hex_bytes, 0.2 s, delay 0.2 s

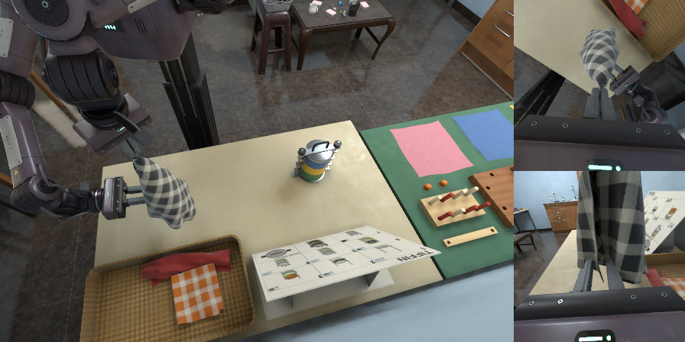R -302 647 304, 96 18 24, 24 0 -97, 21. L -264 426 302, -14 98 10, -66 -2 -75, 3. Base. Camera 844, 1 86 51, 100 -1 0

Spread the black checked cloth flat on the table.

800800800800800800FF4800800800800800800FFF800800800
